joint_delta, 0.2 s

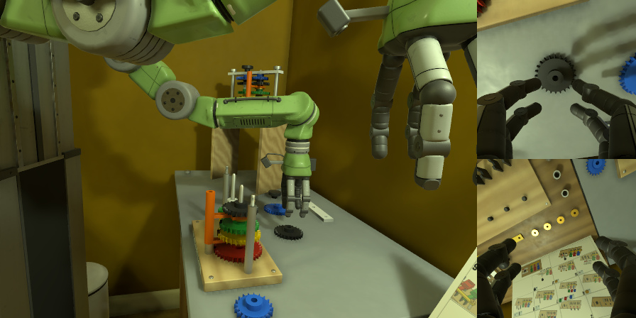R joints 15 -19 88 52 67 -156 -26, 486 -305 298, 9 -2 -100, 21 98 0, 100, tips 18 -58 146, 18 58 146, -18 58 146, -18 -58 146. L joints -8 -15 52 57 38 -114 -46, 483 144 74, 3 0 -100, 1 100 0, 38, tips 18 27 146, 18 -27 146, -18 -28 146, -18 27 146. Torso joints 822. Base. Camera 320 -546 335, 2 98 -20, 100 0 5

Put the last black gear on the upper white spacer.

R500501499500500500500501t500500500i500500501m500500501r500500501 L499539453471472553474501t500500500i500500500m500500500r500500500 B500500500
